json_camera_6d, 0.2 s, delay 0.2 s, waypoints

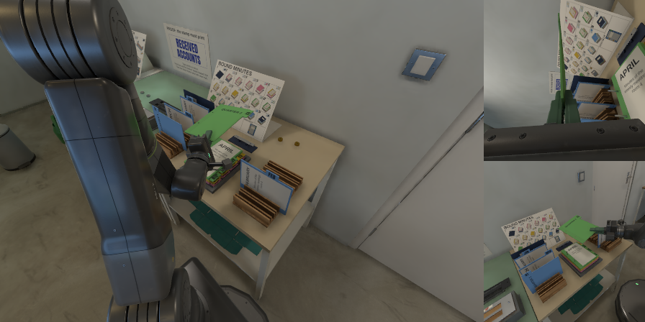R -111 -88 714, 11 -68 73, 18 73 66, 2. Base. Head -44 45. Camera 1462, 0 -71 -71
{"arm": {"position": [-0.111, -0.088, 0.714], "rotation": [0.978, -0.058, -0.199, 0.178, 0.732, 0.658], "gripper": 0.002}, "base": [0.000, 0.000, 0.000], "head": [-0.773, 0.787]}

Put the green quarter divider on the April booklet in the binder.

{"arm": {"position": [-0.131, -0.018, 0.771], "rotation": [0.981, 0.040, -0.191, 0.095, 0.756, 0.648], "gripper": 0.000}, "base": [0.000, 0.000, 0.001], "head": [-0.763, 0.788]}
